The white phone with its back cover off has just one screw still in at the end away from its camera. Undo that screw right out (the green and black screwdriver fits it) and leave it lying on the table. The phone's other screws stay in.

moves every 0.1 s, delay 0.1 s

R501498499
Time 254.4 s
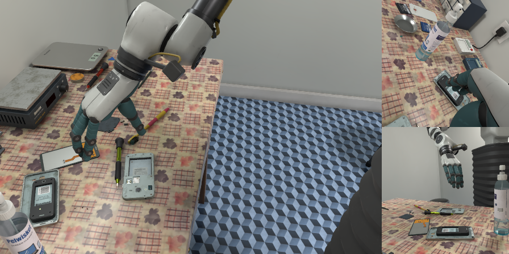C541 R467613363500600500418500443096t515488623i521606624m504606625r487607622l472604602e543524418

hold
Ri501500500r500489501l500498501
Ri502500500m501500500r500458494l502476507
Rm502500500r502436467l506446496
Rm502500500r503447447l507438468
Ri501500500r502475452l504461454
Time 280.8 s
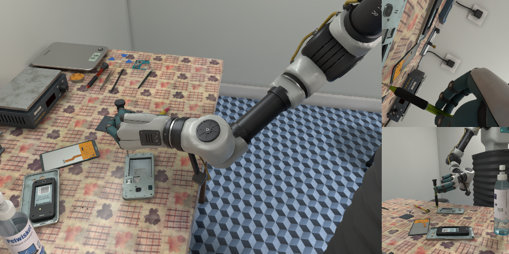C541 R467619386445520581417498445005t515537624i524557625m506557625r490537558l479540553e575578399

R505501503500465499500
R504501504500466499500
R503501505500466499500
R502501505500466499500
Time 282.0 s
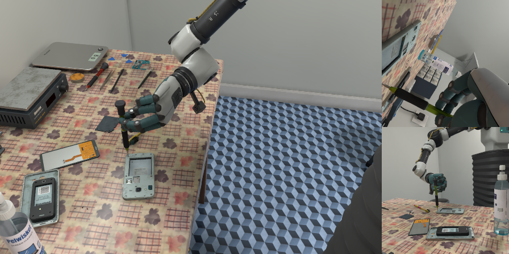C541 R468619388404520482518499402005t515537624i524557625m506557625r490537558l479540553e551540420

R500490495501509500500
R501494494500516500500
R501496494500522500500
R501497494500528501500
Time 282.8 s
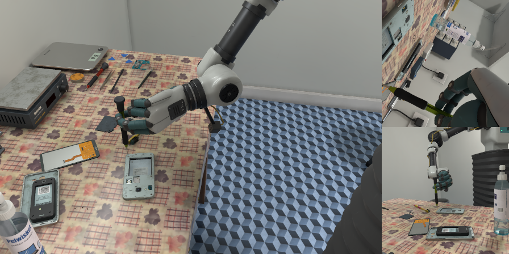C541 R468617387409521535464499407005t515537624i524557625m506557625r490537558l479540553e559543422

R496498493500534501500
R494497493500537501500
R493498493500540500500
R492499494500542500500
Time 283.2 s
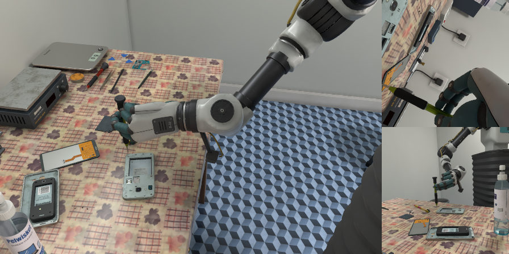C541 R467616387436521574424498435005t515537624i524557625m506557625r490537558l479540553e574570408

R492500495501545500500
R491499496501548500500
R492498496500546500500
R492498498500542500500
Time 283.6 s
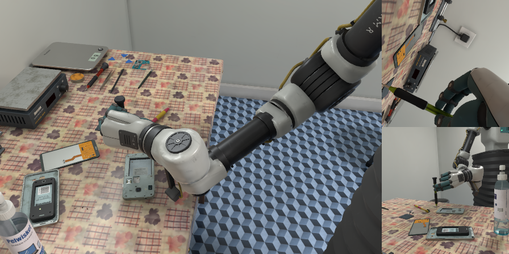C541 R466617386491521597400499491005t515537624i524557625m506557625r490537558l479540553e564590375

R494497500500536500500
R495496500501530500500
R497496501501523500500
R499497501500517500500
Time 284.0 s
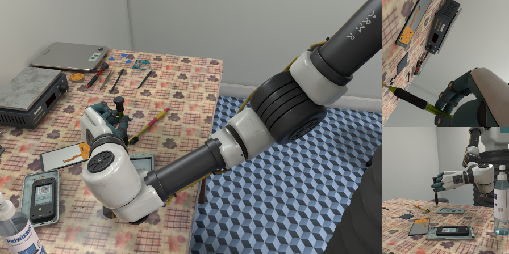C541 R465617386544520587411500545005t515537624i524557625m506557625r490537558l479540553e537584351

R500499501500510501500
R501501500
hold
hold
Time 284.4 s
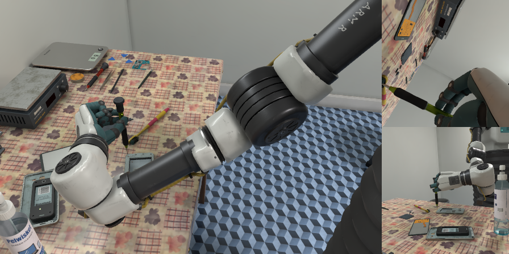C541 R465618386555520581417499556005t515537624i524557625m506557625r490537558l479540553e532580348

R501498500
hold
hold
R502500499
R502502499
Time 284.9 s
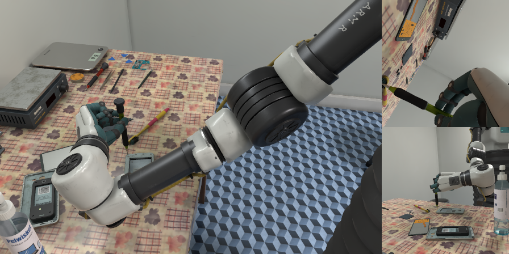C541 R465618386554521581417499556005t515537624i524557625m506557625r490537558l479540553e532580347

R502504499
R502503500
R502501499500496500500
R503501499500491500500
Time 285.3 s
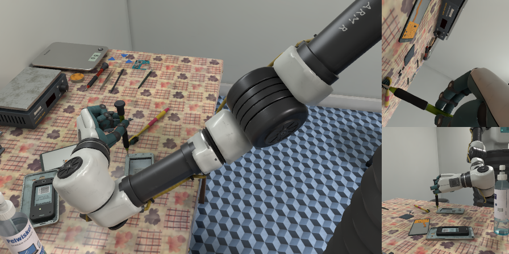C541 R465620386553521582416499554005t515537624i524557625m506557625r490537558l479540553e533581347

R504501499500486500500
R506501499499481500500
R507501499499475500500
R508501499500469500500
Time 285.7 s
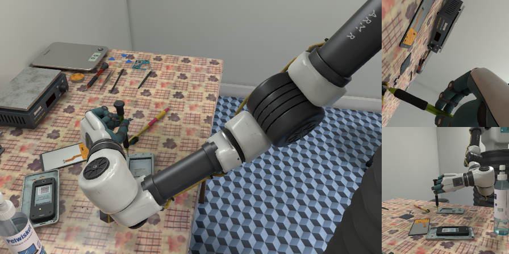C541 R465620385535521591407499536005t515537624i524556625m506557625r490537558l479540553e542586353

R509501500500462500500
R510501501500456500500
R511500502501453500500
R511500503501451500500
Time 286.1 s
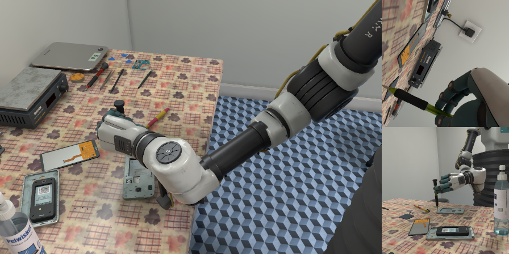C541 R466620386483521596402498483005t515537624i524556625m506557625r490537558l479540553e564590374

R509500503500454499500
R507500503500460499500
R505500502500464499500
R504500503500465499500
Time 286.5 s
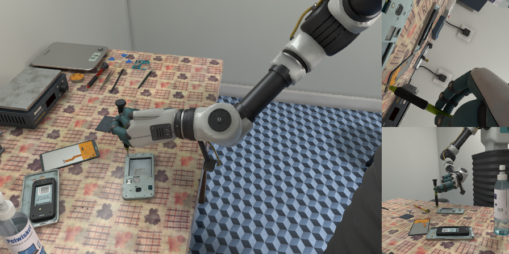C541 R468619386431520570429498430005t515537624i524557625m506557625r490537558l479540553e575572406

R504500503500465499500
R503500504500466499500
R503501505500466499500
R502500505501466499500
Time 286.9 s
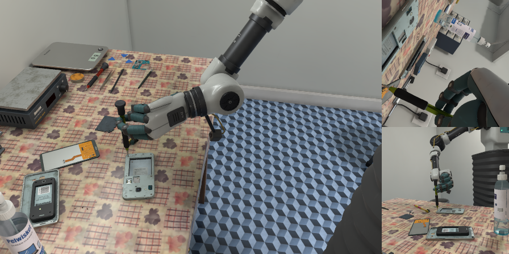C541 R468619386407520530469498405005t515537624i524557625m506557625r490537558l479540553e562548421

R501500505501469499500
R500500504501475499500
R500501504500481499500
R501500502500486499500
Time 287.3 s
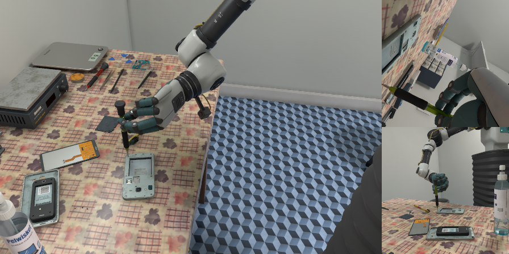C541 R468620387402520491508499400005t515537624i524557625m506557625r490537558l479540553e552540420

R501497501501491499500
R501493500
R500490498500503499500
R501490496500509500500
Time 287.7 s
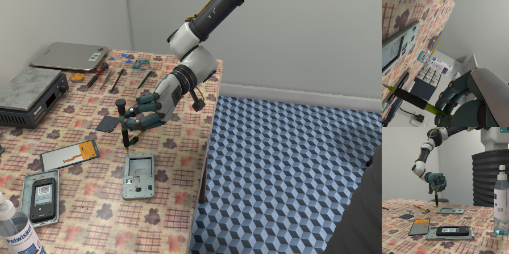C541 R468618388404521482518499402005t515537624i524557625m506557625r490537558l479540553e550539420

R501494495500516500500
R501496494500522500500
R501497493500528500500
R500498493500532500500
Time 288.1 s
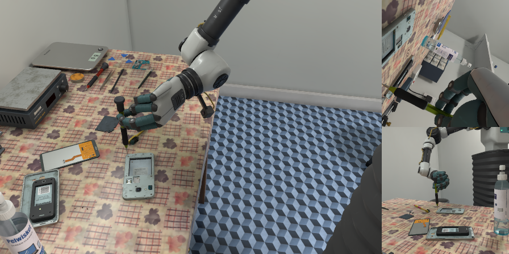C541 R468617387402521506493499400005t515537624i524557625m506557625r490537558l479540553e550535421

R499498493500534501500
R498498493500535501500
R497498493500533500500
R496498493500534500500
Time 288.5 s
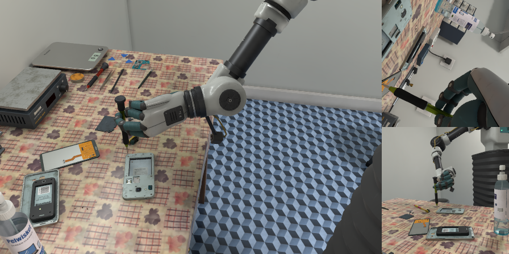C541 R468617387416521551448498415005t515537624i524557625m506557625r490537558l479540553e564549420

R494498494501537500500
R493498494501540500500
R492499494500542500500
R492499494500546500500
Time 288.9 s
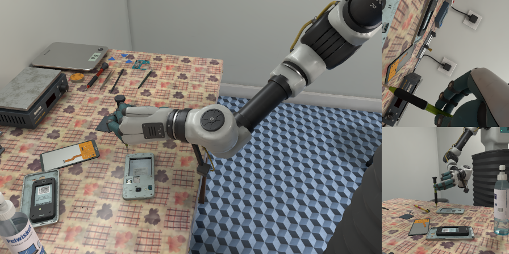C541 R467617386453521586412499452005t515537624i524557625m506557625r490537558l479540553e575577401

R491499496500548500500
R492499497501546500500
R492498498501542500500
R494497499501536500500
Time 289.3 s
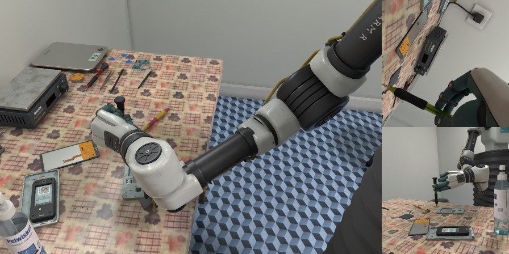C541 R466617386514521597401500514005t515537624i524557625m506557625r490537558l479540553e558590368

R496496500500529501500
R498496501500523501500
R498497501500517501500
R499499501501510500500
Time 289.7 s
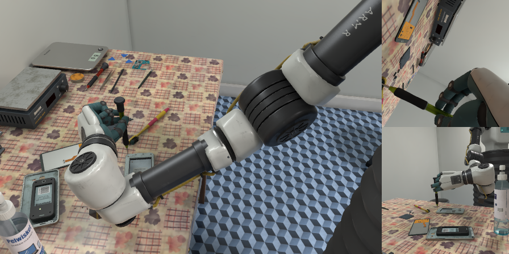C541 R466617386550521584414499551005t515537624i524557625m506557625r490537558l479540553e538584352

R501501500
hold
hold
R501498500
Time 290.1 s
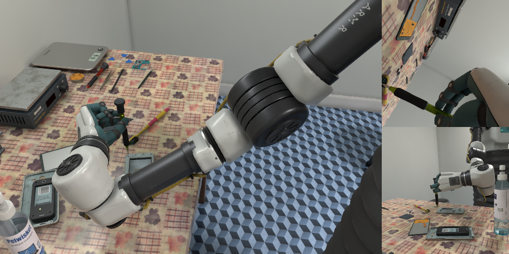C541 R465618386554520581417499556005t515537624i524557625m506557625r490537558l479540553e533580348

hold
hold
R501500499
R501502499
R501503499
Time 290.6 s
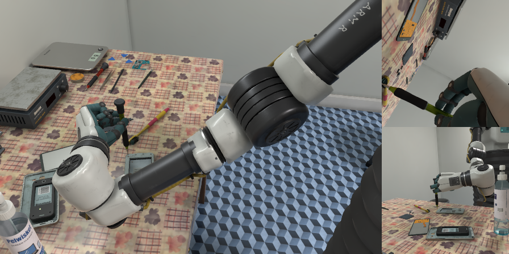C541 R465619386554520581417499556005t515537624i524557625m506557625r490537558l479540553e533580347

R501503500
R502501499500496500500
R504501499499491500500
R505501499499486500500
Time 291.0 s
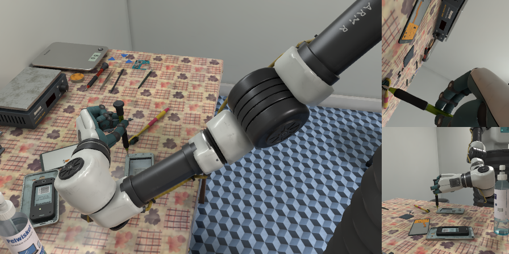C541 R465620385551520583415499553005t515537624i524556625m506557625r490537558l479540553e533580347

R505501499500482500500
R506501499500475500500
R508501499500468500500
R510501500500462500500
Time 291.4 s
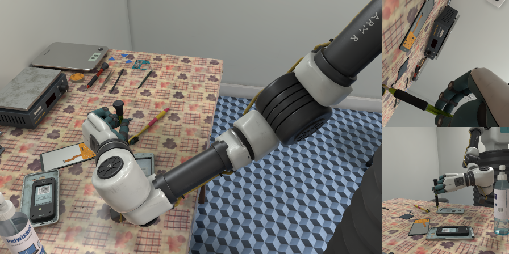C541 R465620385525521595403499526005t514537624i524556625m506557625r490537558l479540553e546588357

R511501501500456500500
R511500503500452500500
R510500503500452500500
R509500503500455499500
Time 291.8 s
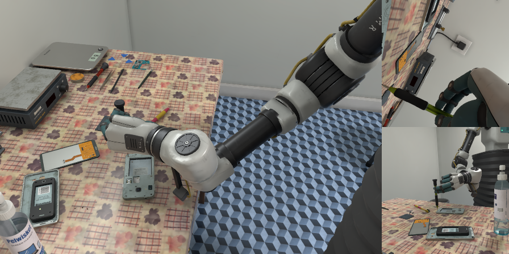C541 R467619386466520592406498466005t515537624i524556625m506557625r490537558l479540553e570588383

R507500502500460499500
R505500502500463499500
R504500503500465500500
R504500504500466499500
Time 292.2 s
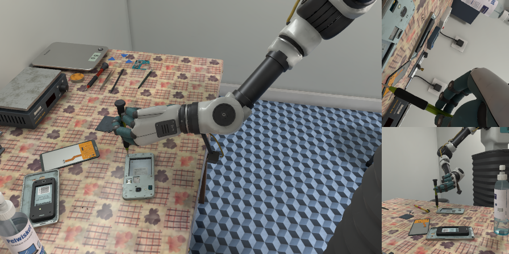C541 R468619386423520560438498421005t515537624i524556625m506557625r490537558l479540553e573566411

R504501504501466499500
R503501505501466499500
R501500505500466499500
R501500505500469498500
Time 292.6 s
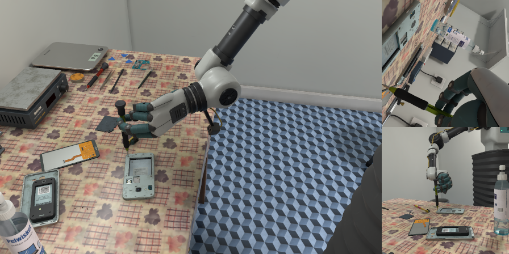C541 R468619387404519519480498402005t515537624i524556625m506557625r490537558l479540553e559544421

R501500505501475499500
R501501504501481499500
R500500502500486499500
R500497501500491499500
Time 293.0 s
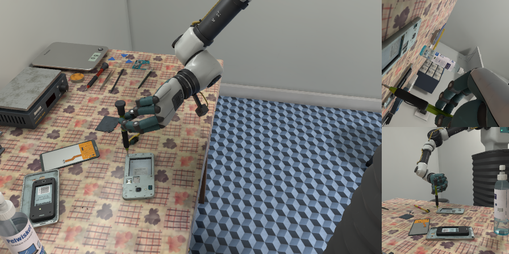C541 R468620387403520487513499401005t515537624i524556625m506557625r490537558l479540553e552540420

R501493500501496499500
R501490498501503499500
R500491496500509500500
R501494494500516500500
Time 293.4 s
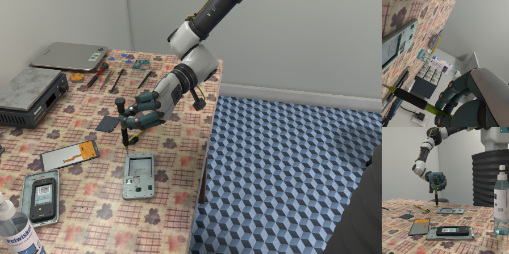C541 R468618387404521485515499401005t515537624i524557625m506557625r490537558l479540553e549537420

R501496494500522501500
R501497493500528500500
R500498493500532500500
R499498493500535500500
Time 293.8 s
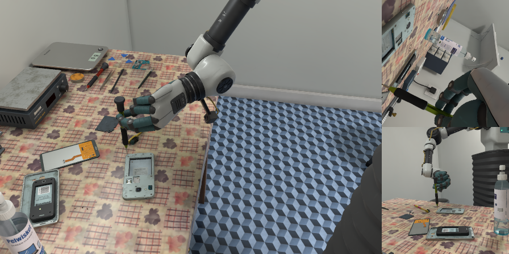C541 R468617387404521517482499402005t515537624i524557625m506557625r490537558l479540553e552536422

R498497493500534501500
R497497493500533501500
R496498493500534500500
R494498493500538500500
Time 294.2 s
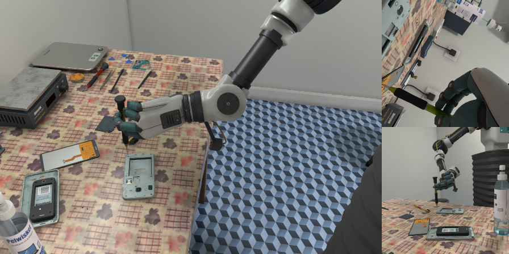C541 R468617386423521560439498421005t515537624i524557625m506557625r490537558l479540553e568555418

R493499494501540500500
R492499494501543500500
R492500495501545500500
R491499496500548500500
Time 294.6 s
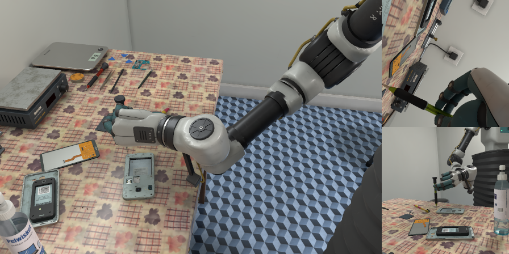C541 R467617386467521592406499467005t515537624i524557625m506557625r490537558l479540553e573583392

R492498497500546500500
R492497498500542500500
R494497500501535500500
R496497501501529500500
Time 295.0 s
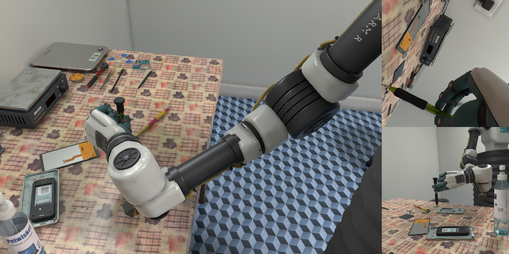C541 R466617385526522594404500527005t515537624i524557625m506557625r490537558l479540553e552590362

R498496501501523501500
R498497501500518501500
R500499501500510500500
R501501500500504500500
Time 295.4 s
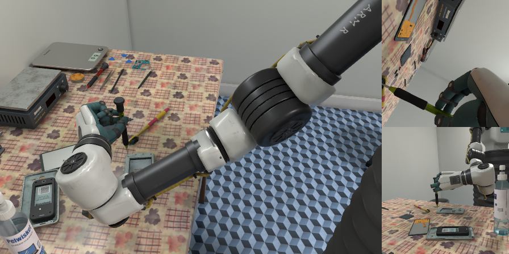C541 R465617385553521582416499555005t515537624i524557625m506557625r490537558l479540553e535582349

hold
R501499500
hold
hold
R501500500
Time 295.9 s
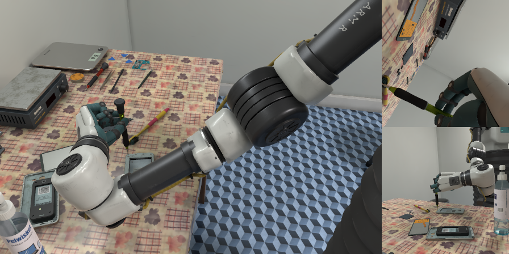C541 R465618386555521581417499556005t515537624i524557625m506557625r490537558l479540553e532580347

R501502500
R501503500
R502502500500499500500
R502501499500496500500
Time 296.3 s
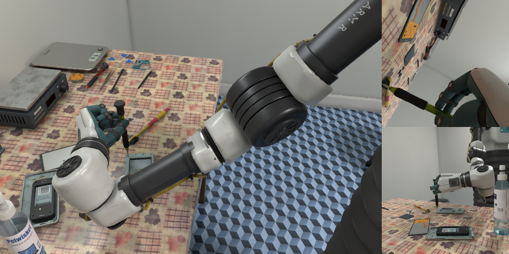C541 R465619386555521581417499556005t515537624i524556625m506557625r490537558l479540553e532580347

R503501499500491500500
R504500498500486500500
R506500499500481500500
R507501499499475500500
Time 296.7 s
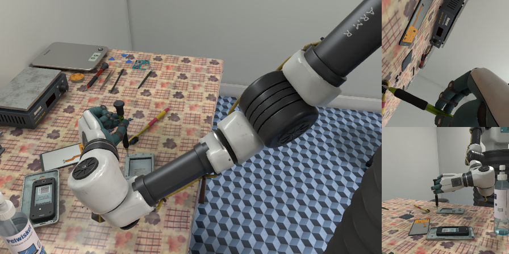C541 R465620385542521588410499544005t515537624i524556625m506557625r490537558l479540553e538584351

R508501499500469500500
R509501500500462500500
R510500501500456500500
R511500502500452500500
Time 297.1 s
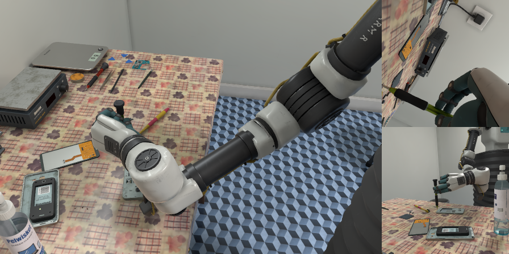C541 R466620386498521598400498499005t515537624i524556625m506557625r490537558l479540553e558591367

R510500503500452500500
R509500503500455500500
R507500503500460499500
R506500502501463499500
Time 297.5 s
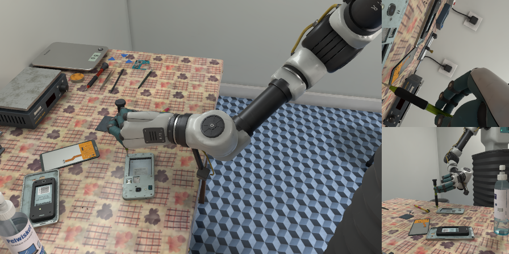C541 R467619386440521577421498439005t515537624i524557625m506557625r490537558l479540553e575578399

R504500502501465499500
R504500504500465499500
R503500505500466499500
R502500505500466499500
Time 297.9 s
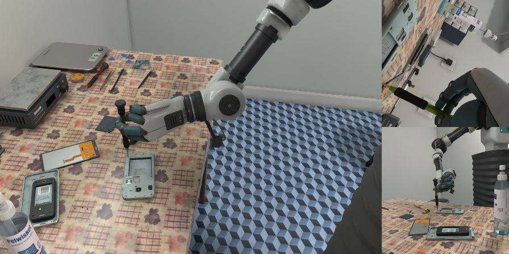C541 R468619387411520540459498409005t515537624i524557625m506557625r490537558l479540553e566552419

R501500505500466499500
R501500505500470499500
R501500504501475499500
R501500503501481499500
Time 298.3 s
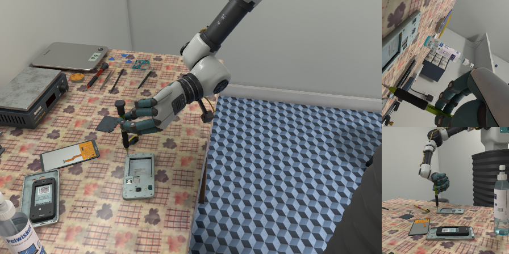C541 R468619387402520499501498400005t515537624i524556625m506557625r490537558l479540553e553540421

R500500502501485499500
R500497501501491499500
R501493500
R501490498500503499500
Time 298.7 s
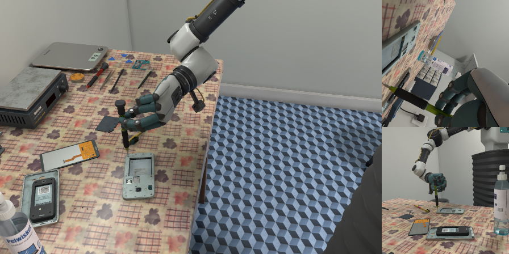C541 R468619388404521481519499402005t515537624i524557625m506557625r490537558l479540553e550540420

R501491496500509500500
R501494495500516500500
R501496494500522501500
R500497493500528501500
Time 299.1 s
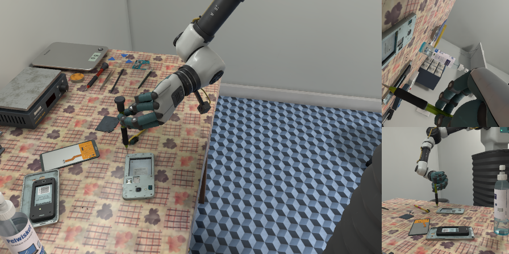C541 R468617387402521497503499400005t515537624i524557625m506557625r490537558l479540553e549535421

R499498493500532500500
R499498493500535500500
R498497493500534500500
R497498493500534500500
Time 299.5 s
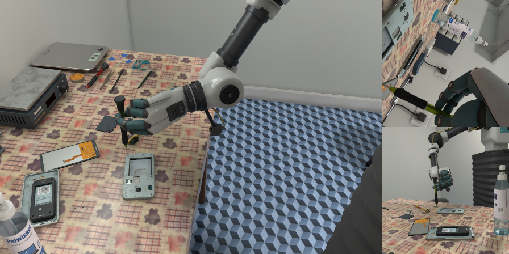C541 R468617387413521545453499412005t515537624i524557625m506557625r490537558l479540553e564548421

R496498493500534501500
R495498493500537501500
R493498493500540500500
R492499493500543500500
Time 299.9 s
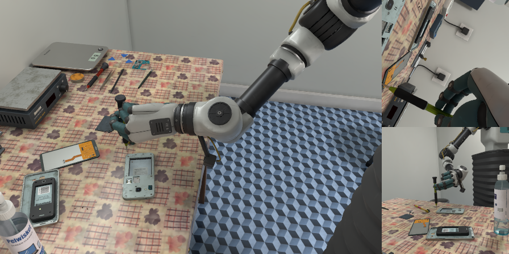C541 R468616386441521578420498440005t515537624i524557625m506557625r490537558l479540553e574570408

R492500495501546500500
R491499496501547499500
R491498497500546500500
R492497498500542500500
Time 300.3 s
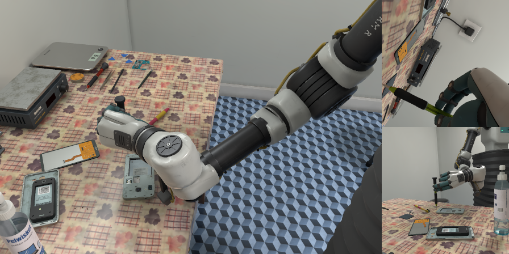C541 R466617386506521597400499507005t515537624i524557625m506557625r490537558l479540553e558590369

R494497499501536500500
R496497500501530501500
R498496501501523501500
R499497501500517501500
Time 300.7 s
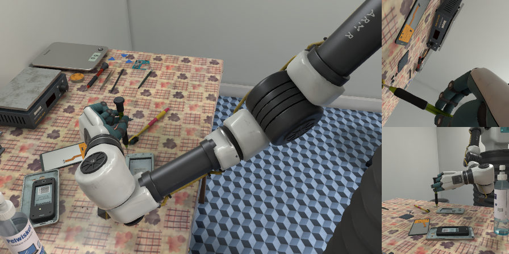C541 R465617386544521587411499545005t515537624i524557625m506557625r490537558l479540553e541586354

R499499500500510500500
R500501500500504500500
hold
R502499500
